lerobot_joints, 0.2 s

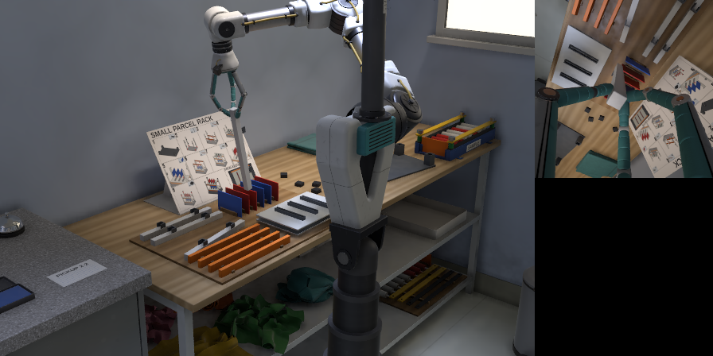R joints 134 28 -118 95 121 -91 58, 582 -166 375, 0 -16 -99, 100 -3 0, 10, tips 0 -22 198, 3 4 196, -6 4 197. Torso joints 369. Base. Camera -822 1341 945, 60 -72 -36, -77 -64 0
{"j1.pos": 133.8, "j2.pos": 28.1, "j3.pos": -118.0, "j4.pos": 95.3, "j5.pos": 120.6, "j6.pos": -90.5, "j7.pos": 58.0, "grip.pos": 6, "thumb_x.pos": 0.0, "thumb_y.pos": -22.4, "thumb_z.pos": 198.4, "index_x.pos": 2.7, "index_y.pos": 4.2, "index_z.pos": 196.3, "middle_x.pos": -6.1, "middle_y.pos": 3.8, "middle_z.pos": 197.1, "t1.pos": 369.0, "forward.pos": 0.0, "left.pos": 0.0, "turn_left.pos": 0.0}

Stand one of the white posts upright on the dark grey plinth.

{"j1.pos": 134.1, "j2.pos": 37.0, "j3.pos": -117.2, "j4.pos": 97.5, "j5.pos": 121.6, "j6.pos": -88.5, "j7.pos": 53.6, "grip.pos": 17, "thumb_x.pos": 0.0, "thumb_y.pos": 15.9, "thumb_z.pos": 182.5, "index_x.pos": -6.7, "index_y.pos": -22.5, "index_z.pos": 186.1, "middle_x.pos": 7.5, "middle_y.pos": -22.9, "middle_z.pos": 184.5, "t1.pos": 369.2, "forward.pos": 0.0, "left.pos": 0.0, "turn_left.pos": 0.0}
